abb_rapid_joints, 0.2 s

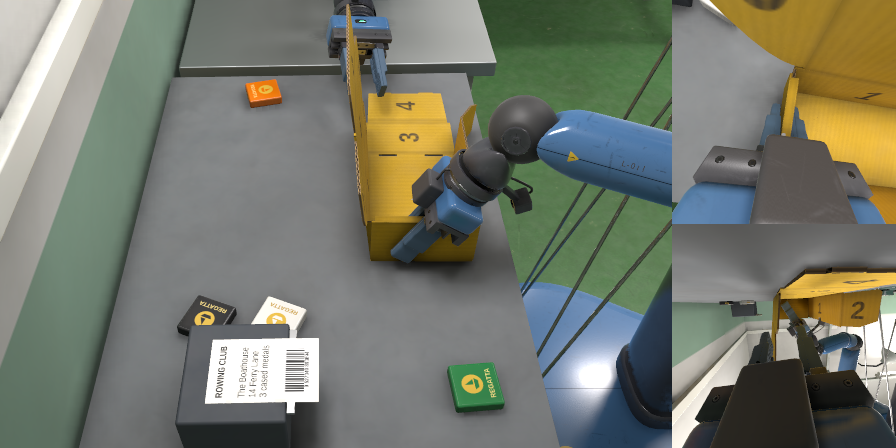R joints 24 20 49 62 -111 51, 458 -185 869, -11 95 -28, -98 -15 -14, 36. L joints -26 -18 108 -15 -62 28, 418 112 828, 53 0 -85, -2 -100 -2, 13. Torso joints 746. Base. Camera 505 714 1504, 0 -69 -73, -100 1 -1
T_ROB_R: MoveAbsJ [24.3,20.0,48.6,61.8,-110.9,50.5], vmax, fine, tool0;
T_ROB_R: g_MoveTo 36.0;
T_ROB_L: MoveAbsJ [-25.6,-17.6,107.8,-15.5,-61.5,27.9], vmax, fine, tool0;
T_ROB_L: g_MoveTo 12.9;
Set_torso [746.3];
Set_base [0.0,0.0,0.0];

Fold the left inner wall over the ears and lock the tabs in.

T_ROB_R: MoveAbsJ [22.3,20.3,40.9,69.5,-106.3,57.1], vmax, fine, tool0;
T_ROB_L: MoveAbsJ [-26.4,-17.8,107.2,-17.7,-60.7,29.1], vmax, fine, tool0;
T_ROB_L: g_MoveTo 0.0;
Set_base [0.0,-0.1,0.0];
